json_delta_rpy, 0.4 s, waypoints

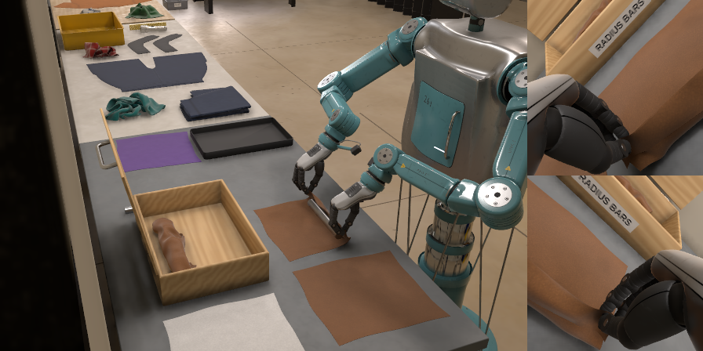R 461 -98 902, 2 0 -100, 100 -4 2, 0, tips 16 43 122, 22 55 124, 4 54 123. L 459 118 901, 1 0 -100, -100 5 -1, 0, tips 15 -43 122, 20 -56 124, 4 -54 123. Base. Camera 1075 1196 1736, -30 -82 -48, -94 34 0

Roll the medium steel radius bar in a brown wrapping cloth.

{"right": {"position": {"x": 16.4, "y": 0.1, "z": -5.8}, "rotation": {"roll": -0.1, "pitch": -0.1, "yaw": -0.1}, "thumb": {"thumb_x": 0.4, "thumb_y": 11.1, "thumb_z": -4.9}, "index": {"index_x": -1.1, "index_y": -8.8, "index_z": -3.3}, "middle": {"middle_x": 0.1, "middle_y": -1.2, "middle_z": -0.5}}, "left": {"position": {"x": 16.4, "y": -0.1, "z": -5.5}, "rotation": {"roll": 0.0, "pitch": -0.1, "yaw": 0.0}, "thumb": {"thumb_x": 1.5, "thumb_y": -11.0, "thumb_z": -4.4}, "index": {"index_x": 0.5, "index_y": 9.3, "index_z": -3.1}, "middle": {"middle_x": 0.2, "middle_y": 1.0, "middle_z": -0.3}}, "base": {"forward": 0.0, "left": 0.1, "turn_left": 0.0}}
